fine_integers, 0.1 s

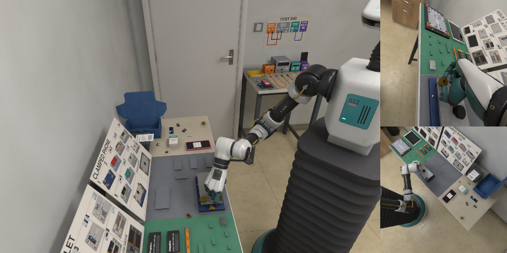R 405 -305 50, 0 1 -100, 94 33 0, 10, tips 11 29 107, 18 64 109, 6 44 67, -10 40 59, -21 39 54. Base. Camera 926 109 839, -57 -62 -54, -72 70 -4
40546,-30508,5025,-18137,-25571,-25,997,1064,2901,10676,1844,6423,10851,603,4374,6714,-962,4025,5942,-2104,3943,5404,0,0,0

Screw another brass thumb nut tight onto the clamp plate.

40415,-30431,4986,-22436,-21972,52,0,2164,5301,9276,2276,3999,9289,603,4374,6414,-969,4036,5816,-2104,4043,5204,-1,-8,-2
